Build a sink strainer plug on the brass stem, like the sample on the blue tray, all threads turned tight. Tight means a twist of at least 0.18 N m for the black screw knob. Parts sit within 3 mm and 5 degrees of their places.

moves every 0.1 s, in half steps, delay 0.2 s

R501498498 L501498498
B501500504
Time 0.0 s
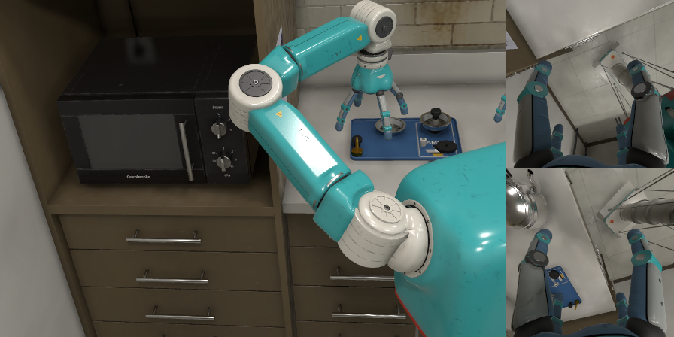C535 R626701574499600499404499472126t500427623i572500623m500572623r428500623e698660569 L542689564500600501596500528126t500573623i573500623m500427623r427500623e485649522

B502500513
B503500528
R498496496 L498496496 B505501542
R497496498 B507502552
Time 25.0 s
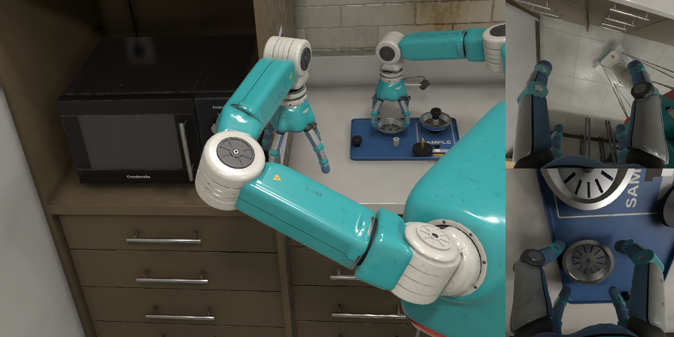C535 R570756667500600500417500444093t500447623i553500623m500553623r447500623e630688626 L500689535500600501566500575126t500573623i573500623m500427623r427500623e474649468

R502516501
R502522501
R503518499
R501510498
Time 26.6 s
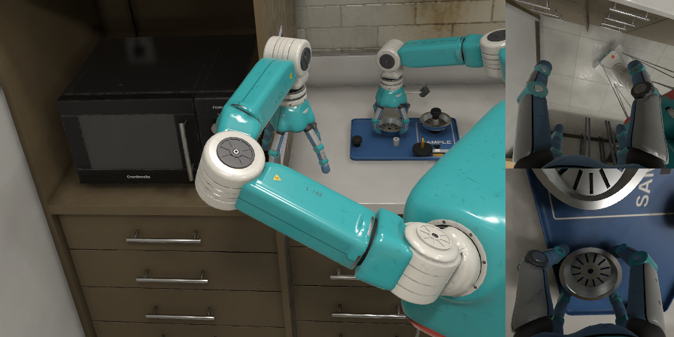C535 R570762667500600500417500444076t500453623i543500623m500543623r457500623e629691626 L500689535500600501566500575126t500573623i573500623m500427623r427500623e474649468

R507470486
R506480487r506500499
Rt500502500
hold
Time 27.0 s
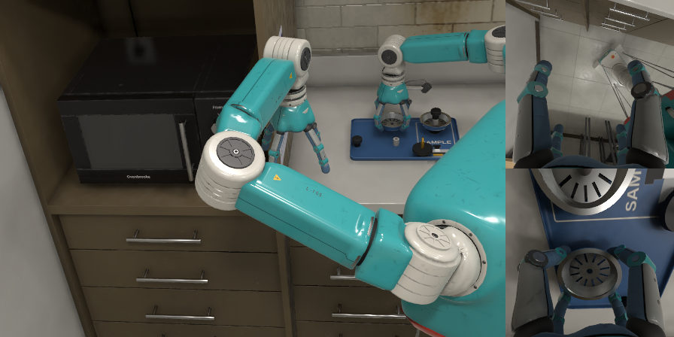C535 R572757665500600500417500444070t500456623i540500623m500540623r460500623e632689626 L500689535500600501566500575126t500573623i573500623m500427623r427500623e474649468

hold
R506492492
R510484482
R518472464
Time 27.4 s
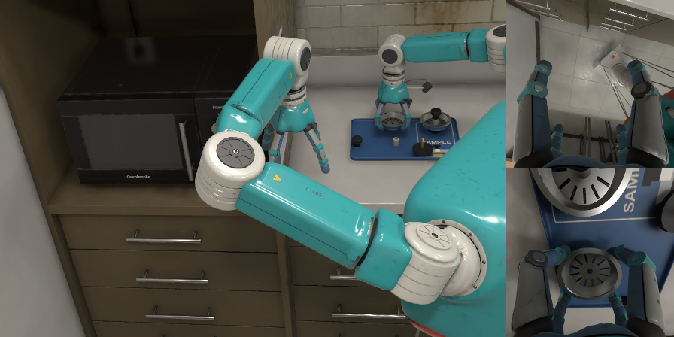C535 R572757665500600500417500444070t500456623i540500623m500540623r460500623e632688626 L500689535500600501566500575126t500573623i573500623m500427623r427500623e474649468

R526458445
R535452429
R540454418
R539464415
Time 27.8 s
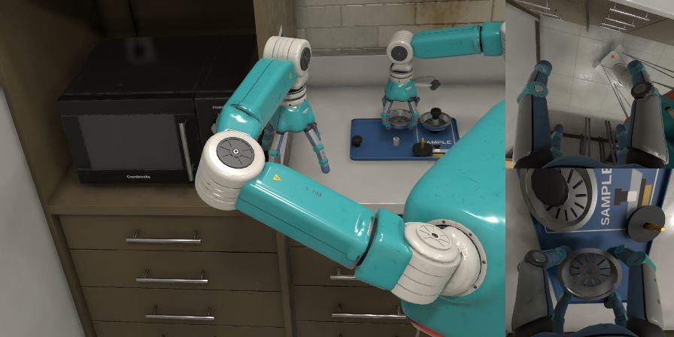C535 R577749654499600500417500444070t500456623i540500623m500540623r460500623e644682626 L500689535500600501566500575126t500573623i573500623m500427623r427500623e475649468

R536476420
R528486439
R519494462498500499500
R509496480
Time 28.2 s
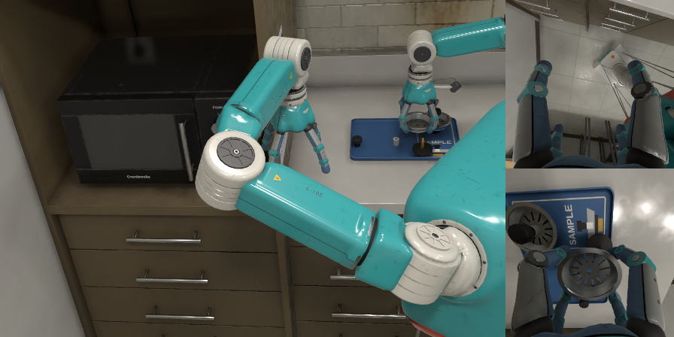C535 R584744637499600500417500444070t500456623i540500623m500540623r460500623e655677623 L500689535500600501566500575126t500573623i573500623m500427623r427500623e474649468

R504498491
hold
hold
R501508498
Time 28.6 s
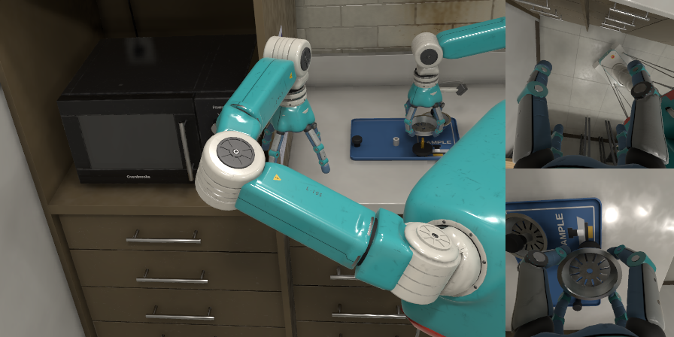C535 R586744635500600500417500444070t500456623i540500623m500540623r460500623e656676623 L500689535500600501566500575126t500573623i573500623m500427623r427500623e474649468

R501520498
R500526500
R500526500
R501520498
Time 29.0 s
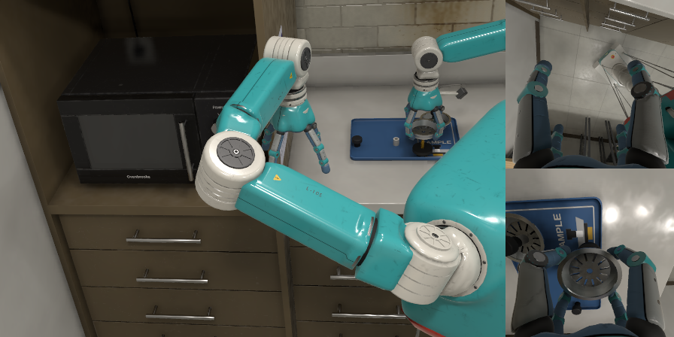C535 R586748635500600500417500444070t500456623i540500623m500540623r460500623e656678623 L500689535500600501566500575126t500573623i573500623m500427623r427500623e475649468

R501512498e497498501
R501514498
R500516500
R502518501
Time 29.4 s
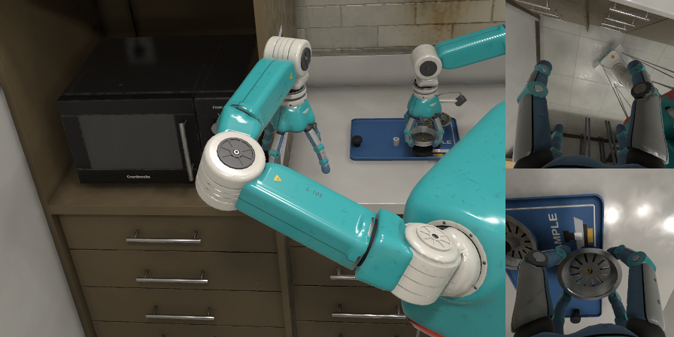C535 R586753634500600499417500444070t500456623i540500623m500540623r460500623e655679623 L500689535500600501566500575126t500573623i573500623m500427623r427500623e475650468

R501520498i495501499r505501499
R501516498
R501510498i495501499r505501500
R501504498
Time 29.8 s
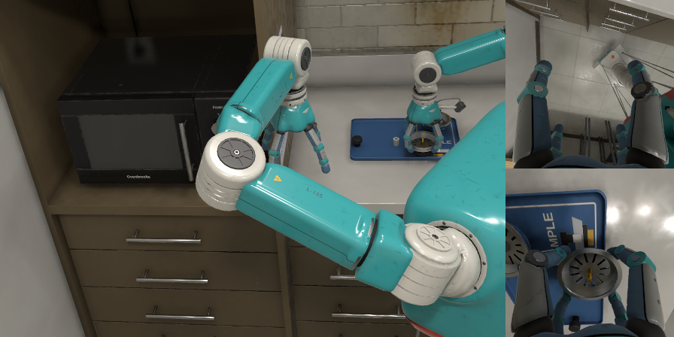C535 R586757635500600499417500444070t500456623i539500623m500540623r460500623e654681624 L500689535500600501566500575126t500573623i573500623m500427623r427500623e475649468

hold
Ri496501499r505501499
Ri496501500m500495499r505501499
Rt500501500i497501500m500496500r504501500
Ri499500500m500499500r501500500
Rt500499500i501500500m500501500r499500500
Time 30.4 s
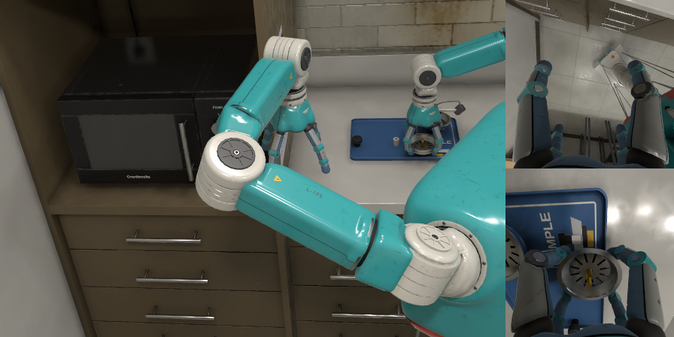C535 R586758634500600499417500444070t500456623i540500623m500539623r460500623e654681624 L500689535500600501566500575126t500573623i573500623m500427623r427500623e475649468

Rt500498500i502500500m500502500r498500500
Rt500496500i503500500m500503500r497500500
Rt500495500i504500500m500505500r495500500
Rt500492500i511500500m500511500r489500500
Rt500495500
hold
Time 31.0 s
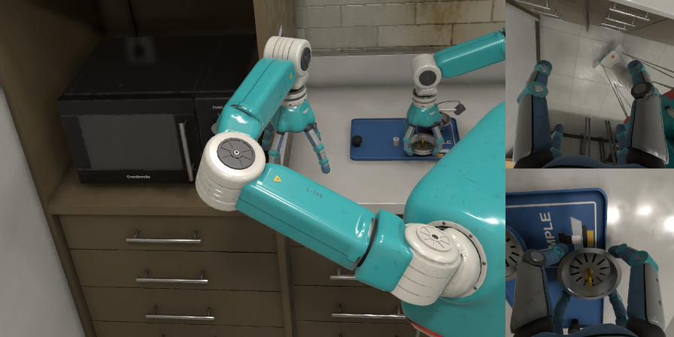C535 R586758634500600499417500444083t500450623i545500623m500546623r454500623e654681624 L500689535500600501566500575126t500573623i573500623m500427623r427500623e475649468

hold
hold
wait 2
R501494498500504500500
R501492498500508500500
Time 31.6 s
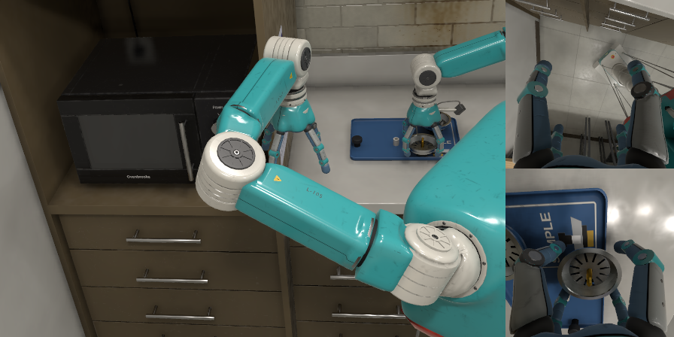C535 R586758634500600499417500444091t500447623i552500623m500552623r447500623e654681624 L500689535500600501566500575126t500573623i573500623m500427623r427500623e475649468

R502486501502510501500
R502482501502512501500t500502500i499500500m500499500r501500500
R501476498500514500500t500506500i493500500m500493500r506500500
R498472499500514500500t500504500i496500500m500496500r503500500
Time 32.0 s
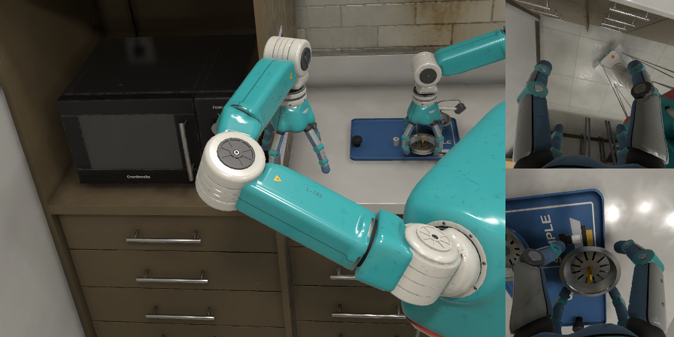C535 R586756635499600500413500450091t500448623i552500623m500552623r448500623e655680623 L500689535500600501566500575126t500573623i573500623m500427623r427500623e475649468

R493468503500514500500i497500500m500497500r503500500
R490466508500516500500t500503500i495500500m500496500r505500500
R483468517500518500500t500502500i496500500
R476472525500518500500t500503500i495500500m500495500r505500500
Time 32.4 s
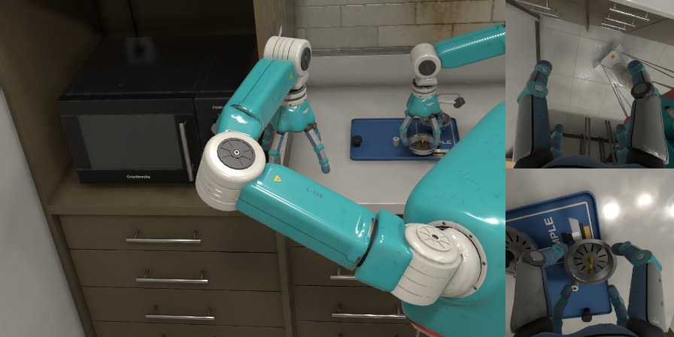C535 R584750636500600500408500460082t500452623i547500623m500547623r452500623e654678623 L500689535500600501566500575126t500573623i573500623m500427623r427500623e475649468

R471482528500518500500t500505500m500496500r504500500
R470492530500518500500t500503500i495500500m500496500r504500500
R468500529500518500500t500504500i494500500m500494500r506500500
R469506527500516500500t500505500
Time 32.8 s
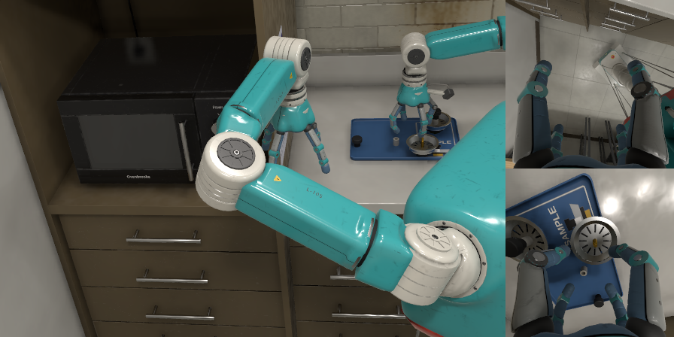C535 R578746642500600500404500474072t500457623i542500623m500542623r457500623e648680625 L500689535500600501566500575126t500573623i573500623m500427623r427500623e475649468

R476514525502516501500i496500500m500495500r505500500
R482520519502516501500t500505500i495500500m500495500r505500500
R489522512500516500500t500505500m500495500r505500500
R493522507500516500500t500505500i495500500m500495500r505500500
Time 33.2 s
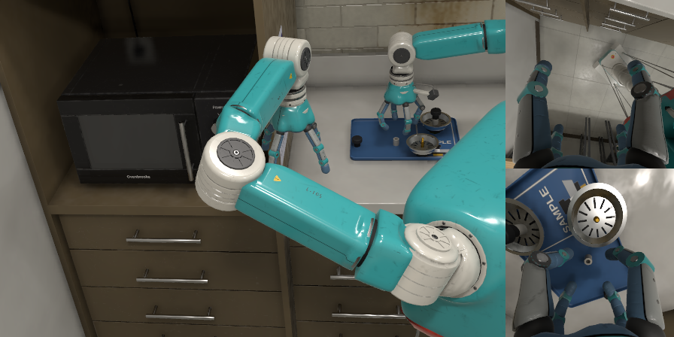C535 R572749648500600500401500486061t500462623i536500623m500536623r463500623e641683626 L500689535500600501566500575126t500573623i573500623m500427623r427500623e475649468

R496520502500514500500t500505500i495500500m500495500r505500500
R500516500500512500500t500505500i495500500m500495500r505500500
R501510498502510501500t500504500i495500500m500495500r505500500
R501504498502508501500t500501500i499500500m500498500r502500500
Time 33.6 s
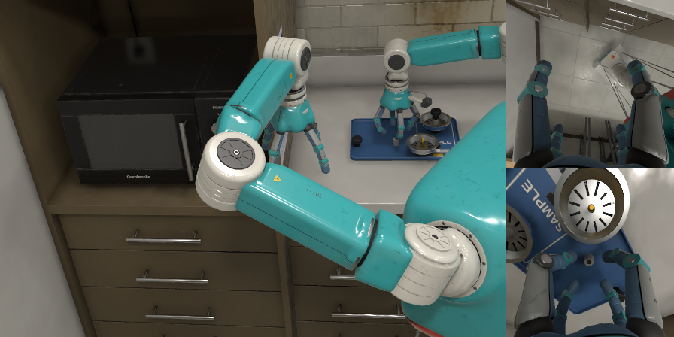C535 R571754649500600499400500497049t500469623i531500623m500531623r469500623e639686626 L500689535500600501566500575126t500573623i573500623m500427623r427500623e475649468

Rt500503499i495500498m500494498r506500498
R503498499500502500500t500502500i499500500m500499500r501500500
Ri496500499m500496499r504500499
Rt500502500i497500500m500497500r504500500
